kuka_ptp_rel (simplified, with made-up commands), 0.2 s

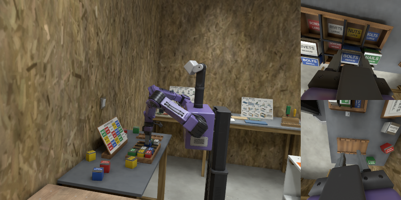R joints 139 82 62 121 -25 -132 -10, 391 -350 221, 0 0 -100, 99 14 0, 37. L joints 124 -6 59 95 -34 -69 92, 387 -95 72, -1 0 -100, -13 -99 0, 55. Torso joints 740. Base. Camera 232 1721 682, 8 -98 -16, -99 -9 5

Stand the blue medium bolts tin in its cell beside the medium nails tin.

R: PTP_REL {A1 -0.03, A2 -0.05, A3 -0.01, A4 -0.03, A5 -0.04, A6 0.06, A7 -0.03}
L: PTP_REL {A1 -0.41, A2 -0.27, A3 -0.44, A4 -0.02, A5 -0.52, A6 0.68, A7 -0.08}
L: GRIP(52.5)
